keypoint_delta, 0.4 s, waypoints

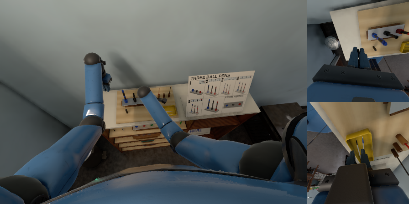R 32 790 417, 36 93 0, 1 -1 100, 20. L -290 660 502, 0 100 0, 98 0 -22, 8. Base. Camera 859, 0 85 52, 100 0 0

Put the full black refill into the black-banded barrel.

R535462507452516522470505519 L500500500492500501508500498 B500500500
